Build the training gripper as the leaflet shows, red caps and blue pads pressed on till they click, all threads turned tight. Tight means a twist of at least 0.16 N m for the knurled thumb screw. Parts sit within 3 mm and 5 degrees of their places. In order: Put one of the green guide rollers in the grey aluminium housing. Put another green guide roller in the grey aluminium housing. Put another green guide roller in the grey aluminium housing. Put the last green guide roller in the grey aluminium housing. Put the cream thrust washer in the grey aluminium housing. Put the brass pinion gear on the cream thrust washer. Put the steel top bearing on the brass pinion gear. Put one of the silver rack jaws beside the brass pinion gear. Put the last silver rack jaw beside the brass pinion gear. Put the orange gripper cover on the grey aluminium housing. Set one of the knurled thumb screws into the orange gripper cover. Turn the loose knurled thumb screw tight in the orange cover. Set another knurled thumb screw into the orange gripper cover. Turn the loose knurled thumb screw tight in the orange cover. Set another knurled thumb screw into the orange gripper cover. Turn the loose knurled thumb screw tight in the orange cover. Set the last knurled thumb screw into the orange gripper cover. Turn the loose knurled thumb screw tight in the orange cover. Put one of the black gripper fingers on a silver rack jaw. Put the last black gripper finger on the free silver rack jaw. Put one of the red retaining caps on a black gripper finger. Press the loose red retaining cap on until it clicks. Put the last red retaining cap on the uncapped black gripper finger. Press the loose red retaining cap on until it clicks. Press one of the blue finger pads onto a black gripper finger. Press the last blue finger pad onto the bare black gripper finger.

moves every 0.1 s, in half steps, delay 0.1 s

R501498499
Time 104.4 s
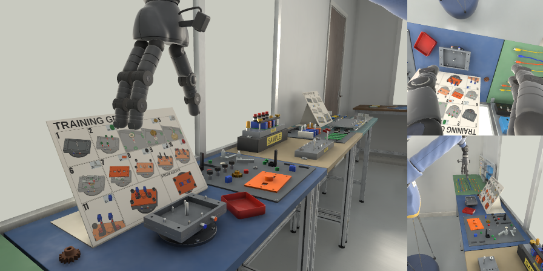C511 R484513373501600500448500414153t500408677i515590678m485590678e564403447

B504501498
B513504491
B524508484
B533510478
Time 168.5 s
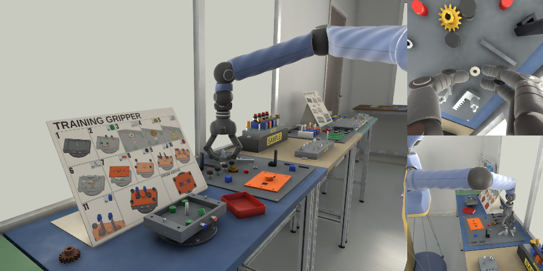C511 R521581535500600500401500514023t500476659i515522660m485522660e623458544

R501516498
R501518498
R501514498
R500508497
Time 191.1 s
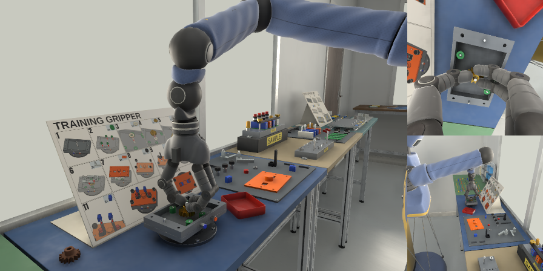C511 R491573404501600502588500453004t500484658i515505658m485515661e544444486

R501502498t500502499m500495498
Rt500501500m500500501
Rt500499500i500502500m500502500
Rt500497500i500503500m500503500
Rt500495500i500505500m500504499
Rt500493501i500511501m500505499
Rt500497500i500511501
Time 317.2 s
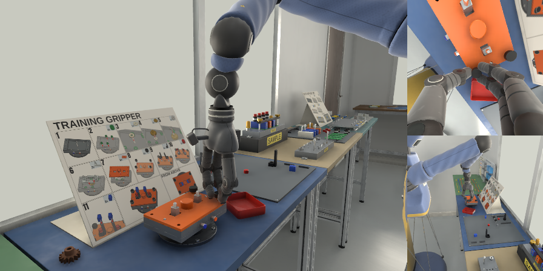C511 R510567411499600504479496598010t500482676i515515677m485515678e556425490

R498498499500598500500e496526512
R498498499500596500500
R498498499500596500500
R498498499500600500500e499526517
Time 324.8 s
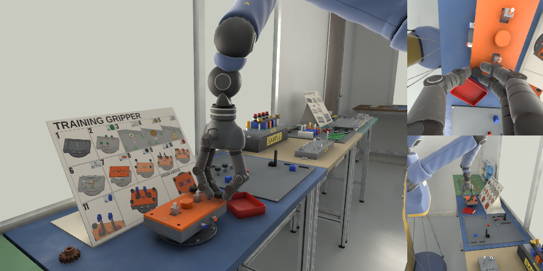C511 R511566411497600502416496554014t500482677i515519678m485517678e559412482

Rt500499499i500501500m500495500
Rt500505498i500497499m500497499
Rt500512496i500493498m500494498
Rt500514495i500491497m500493497
R500498497502512501500t500511496i500493497m500494497
R498498496500548500500t500512496i500491497m500493497
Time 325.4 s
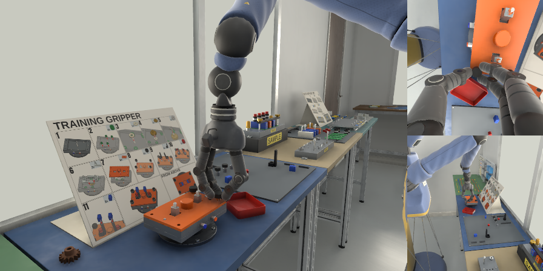C511 R511566411497600502418496557011t500483676i515518678m485515678e559412482

R496498495500582500500t500513495i500490497m500492497
R497498498500594500500t500515494i500489496m500491496e491522511
R497498498500596500500
R497498498500598500500m500492497
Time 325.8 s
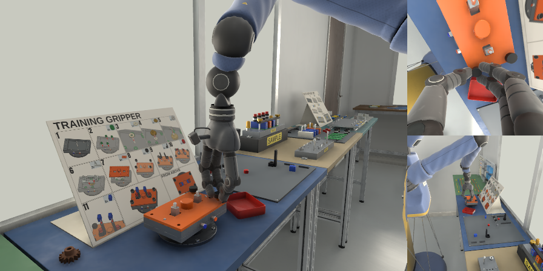C511 R510566411499600503470496595010t500483677i515517678m485514677e557416484

R496498499500600500500e493526515
R496498499500600500500
R497498500500600500500
R497498500500602500500e498530522
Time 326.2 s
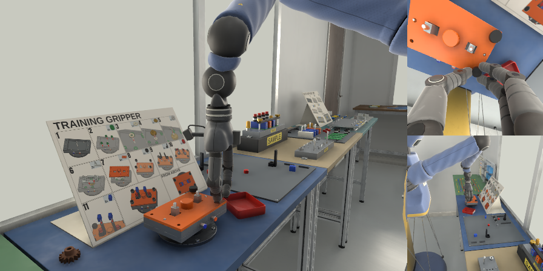C511 R510566411501600503543497590010t500483677i515517678m485514677e556422488

R498498503500602500500
R499498502500602500500
R500498503500604500500e502530524
R500498503501602498500
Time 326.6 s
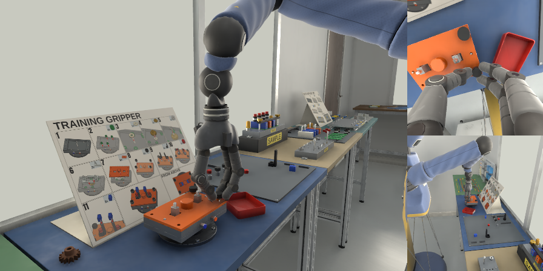C511 R509566411502600501593497536010t500483677i515517678m485514677e556428492

R502498504501600498500
R502498504500598500500e508534529
R503498502500598500500
R505498504500598500500e509528525
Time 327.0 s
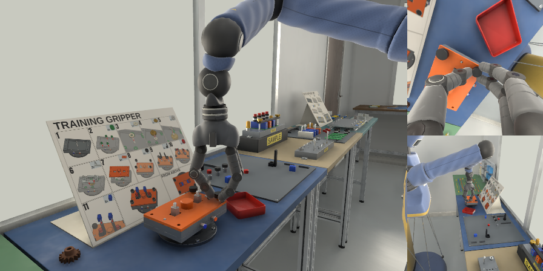C511 R509566412503600499593497464010t500483677i515517678m485514677e557435497

R504498501500598500500
R504498501498598499500e508526522
R506498502498598499500
R506498499500598500500
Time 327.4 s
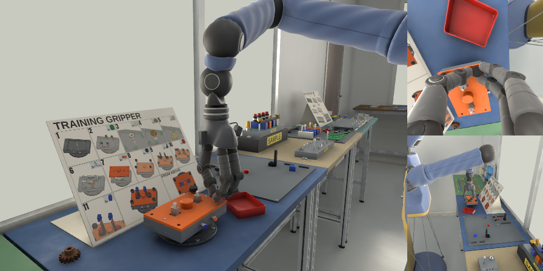C511 R509566412501600497546497411010t500484676i515517678m485515678e559440502

R507498498500598500500e503528515
R507498498498596499500
R505498496498594499500e505522514
R506498495500594500500
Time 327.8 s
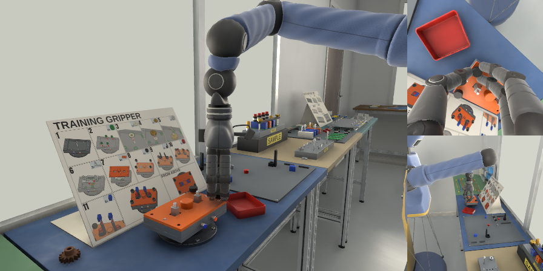C511 R510566413499600496476496403010t500484676i515517678m485515678e560445505

R505498494500594500500
R505498494498594499500e499516504
R504498495498592499500
R502498494500592500500
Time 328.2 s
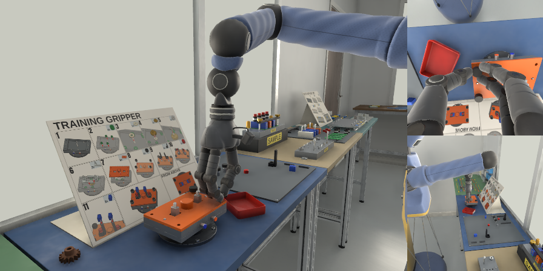C511 R511566412497600498419496441010t500484676i515517678m485515677e559448506

R502498494500594500500
R501498493500580500500e494514501
R499498494500542500500
hold
